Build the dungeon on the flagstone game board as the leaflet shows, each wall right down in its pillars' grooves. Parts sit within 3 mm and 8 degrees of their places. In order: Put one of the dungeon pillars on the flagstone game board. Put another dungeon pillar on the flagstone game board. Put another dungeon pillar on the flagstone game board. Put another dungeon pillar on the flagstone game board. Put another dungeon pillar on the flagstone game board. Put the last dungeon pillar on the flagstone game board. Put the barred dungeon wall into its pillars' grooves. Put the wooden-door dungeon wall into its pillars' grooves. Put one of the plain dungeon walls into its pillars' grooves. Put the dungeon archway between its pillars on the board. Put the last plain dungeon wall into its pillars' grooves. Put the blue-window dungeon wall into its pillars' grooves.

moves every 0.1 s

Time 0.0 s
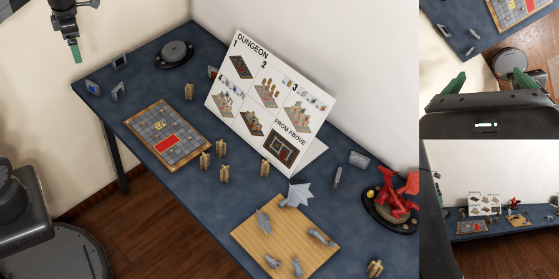C551 R394739531500600500529500404110e346659455

R500500499
B502498501
B506493503
B512486506
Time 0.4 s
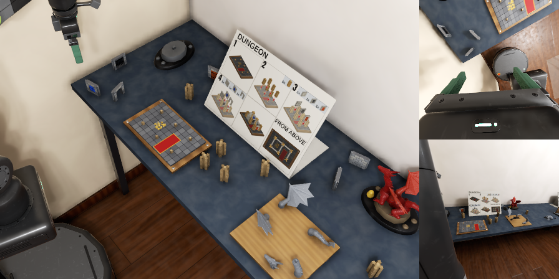C551 R396739531500600500529500404110e347659455

B518479510
B523473513
B528468515
B533463518
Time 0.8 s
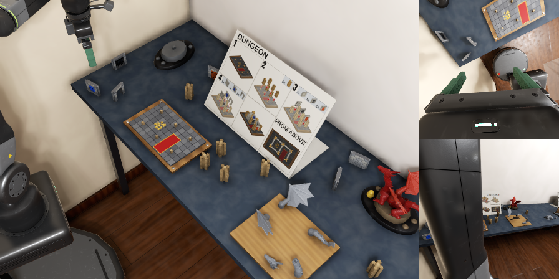C551 R407739527500600500533500406110e360659449

B538458520
B541454522
B543451523
B545450524
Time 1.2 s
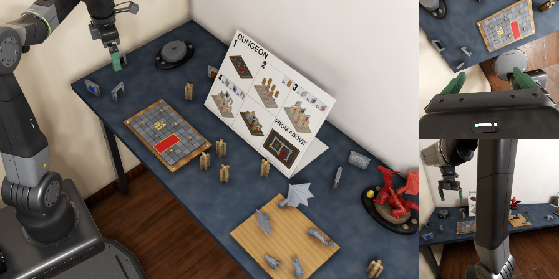C551 R425739522500600500539500408110e383659442

B547449525
B547448525
B546449525
R500499499 B544451524
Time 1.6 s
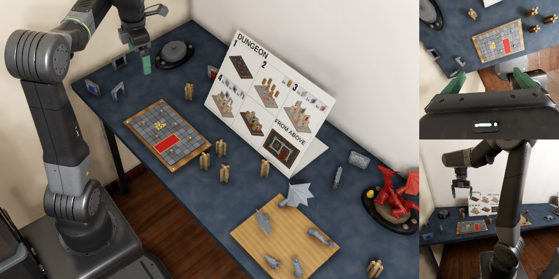C551 R446739518500600500546500411110e410659435

B541453522
B538456521
B535461519
B531466516
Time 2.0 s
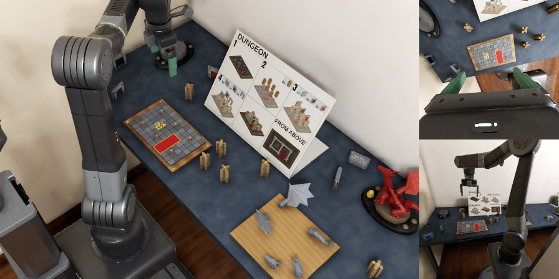C551 R464739516500600500551500414110e433659430

B526471514
B520476511
B514483508
B508490505
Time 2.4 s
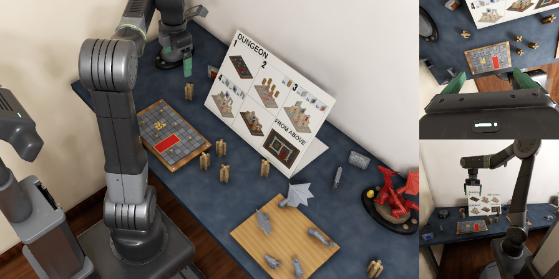C551 R472739515500600500554500416110e446659428

hold
hold
R508514492500500500460
R519529483500500500460
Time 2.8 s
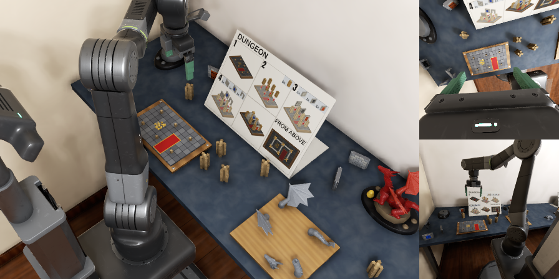C551 R474743513500600500554500416110e447659428

R527539477500501500460
R529543475
R530546473
R531546473
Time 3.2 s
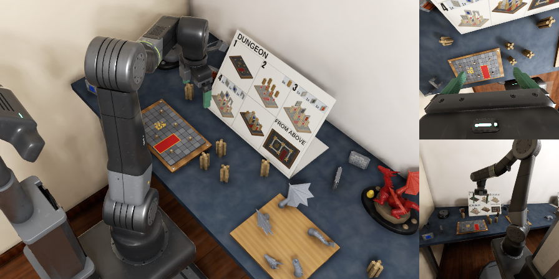C551 R487762502499600500554500416108e450660429

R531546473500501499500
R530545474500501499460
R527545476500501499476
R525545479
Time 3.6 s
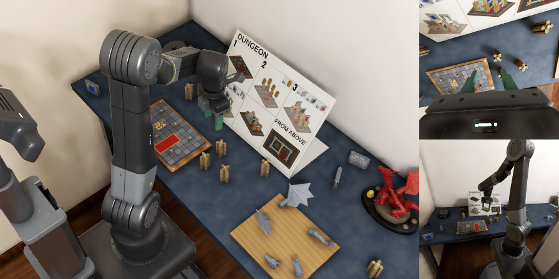C551 R500782492500600500552500415052e456662436

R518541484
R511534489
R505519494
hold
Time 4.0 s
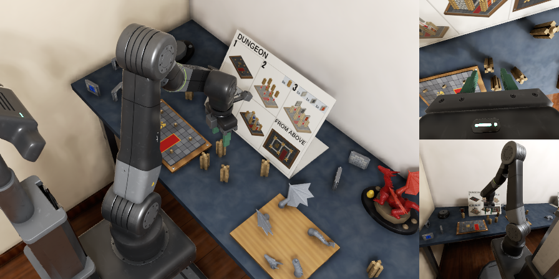C551 R504794488500600500552500415052e463665444

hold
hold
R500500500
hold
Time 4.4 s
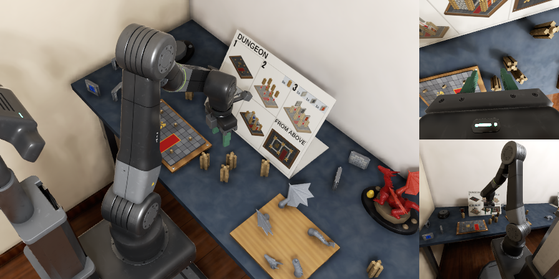C551 R504794488500600500552500415052e463665444

hold
hold
hold
R510503483
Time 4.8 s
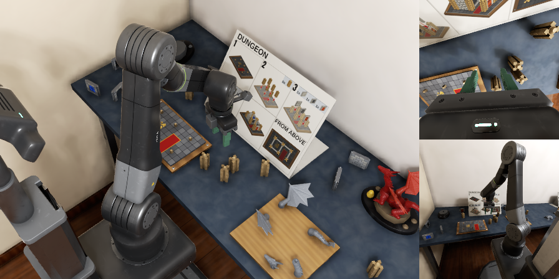C551 R505795487500600500552500415052e463665444

R520507466
R523513460500499501500
R520519466500499500484
R512524480
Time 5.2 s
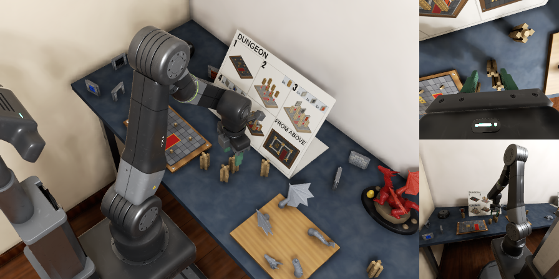C551 R514801472500600500553500415052e470666442

R504525493
R500516499500499500500
hold
hold
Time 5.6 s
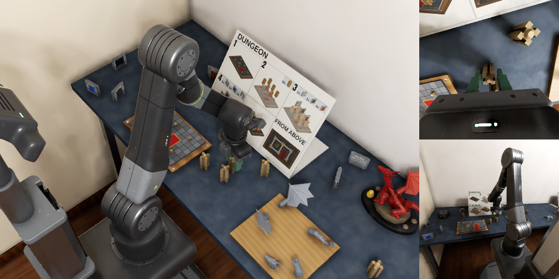C551 R514807472500600500554500416036e474669447

R499499499500500500464
hold
hold
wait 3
R500478500
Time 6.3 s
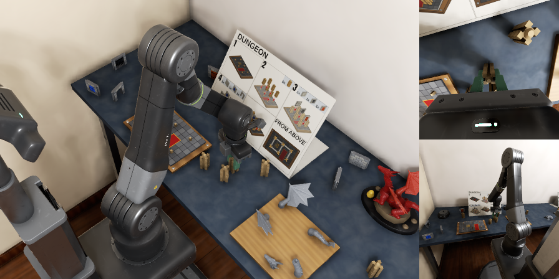C551 R514807472500600500554500416024e474669447

R498457501
R488446507500498500500
R478447517500496500500
R464462528500495500500
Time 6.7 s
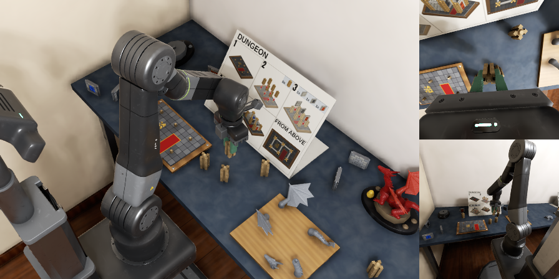C551 R510786476500600500556500417024e461661433

R453481536500496500500
R447495541500496501500
R448504541500495501500
R455519535500496501500
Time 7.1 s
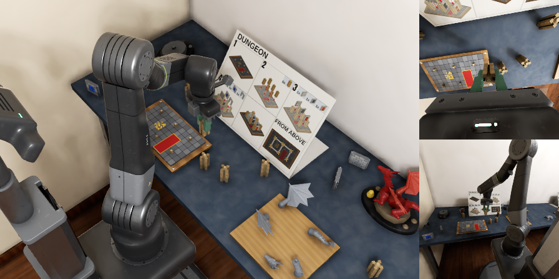C551 R488782492501600499561499421024e453661434

R465532526501497501500
R480537515501497501500
R493533506
R499520500
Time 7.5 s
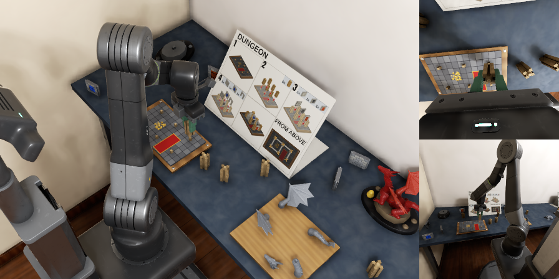C551 R479796500500600500565500424024e452665448

hold
hold
hold
hold
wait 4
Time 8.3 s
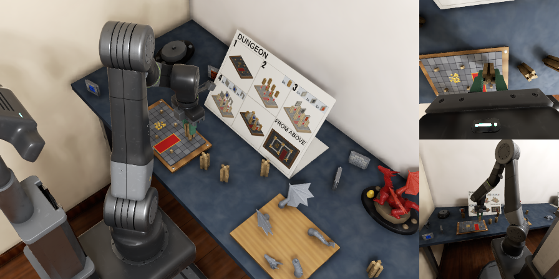C551 R479798499500600500565500424024e453666449

R500501499
R501503500
R501505500
R500505500500499500500
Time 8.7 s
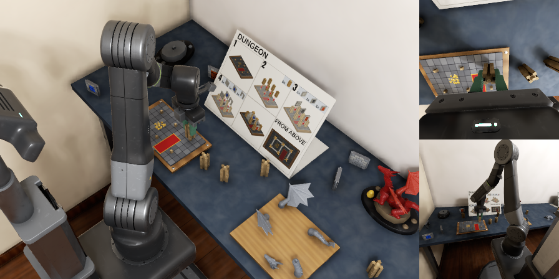C551 R479799500500600500565500424024e453666451

R500505499
R500505499
R500505499
R500505499
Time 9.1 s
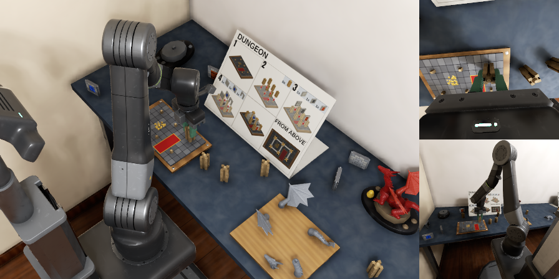C551 R479802499500600500565500424024e453667453

R500505499
R500505499
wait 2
R500501499500500500529
R500500499
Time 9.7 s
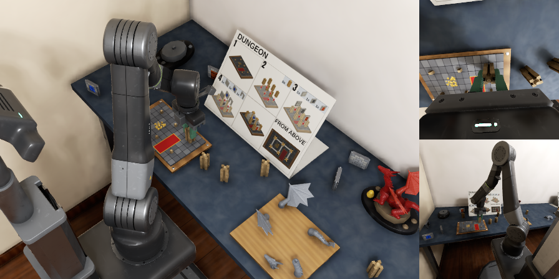C551 R479803499500600500565500424024e454668454

hold
hold
hold
hold
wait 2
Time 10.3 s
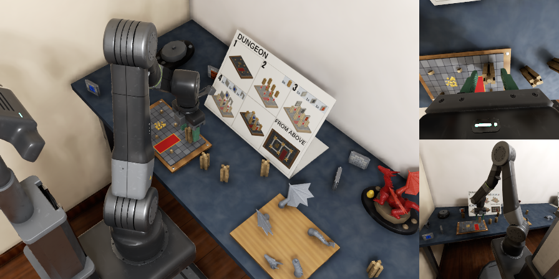C551 R479803499500600500565500424053e454668454

R500480499500499500500
R503462496500497500500
R515462479500489500500
R529474461500481500500
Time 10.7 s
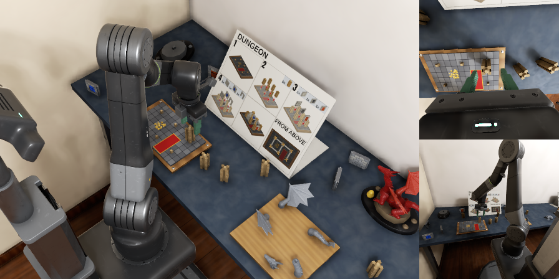C551 R481792496500600500571500429053e453663442

R537486452500477500500
R539495449500476500500
R539501450500476499500
R536506452499478499500
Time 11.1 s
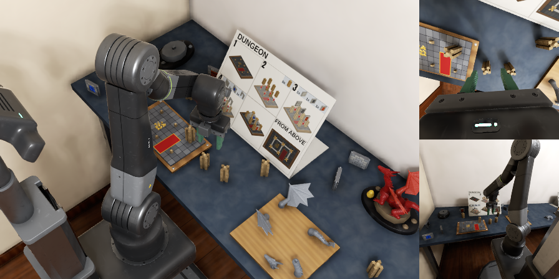C551 R498788475500600501591501458053e456660430

R528513461499481499500
R520519473499484499500
R511514486499491499500
hold
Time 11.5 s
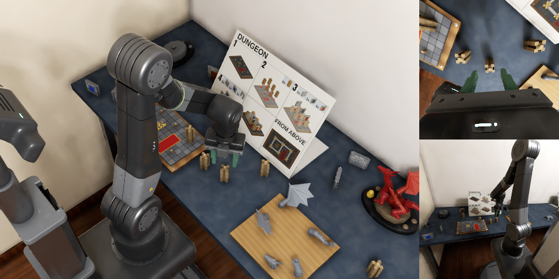C551 R507794463500600500598500479053e462661431

hold
R499500499500500500500
hold
hold
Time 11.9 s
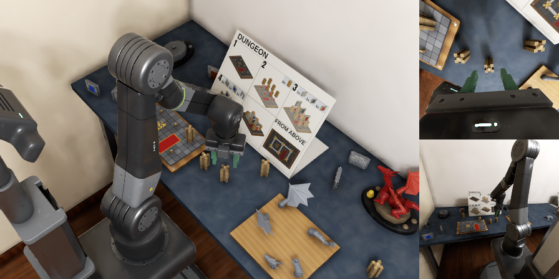C551 R507794463500600500598500480053e462661431

R500515500
R500529500500499500483
R500531500
R500523500
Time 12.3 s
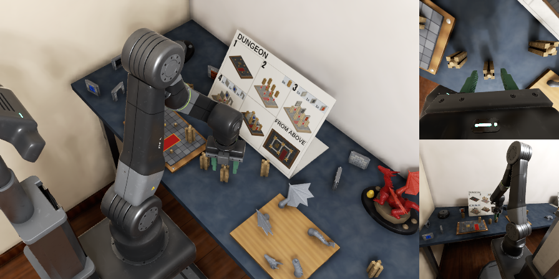C551 R507804463500600500598500480053e468665439

R500513499
hold
hold
R499499500500500500465
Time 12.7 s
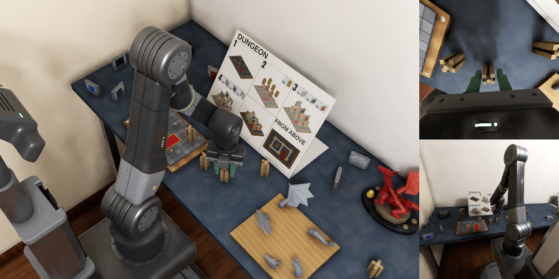C551 R507807463500600500598500480036e471666442

hold
hold
hold
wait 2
R500480499500501500500
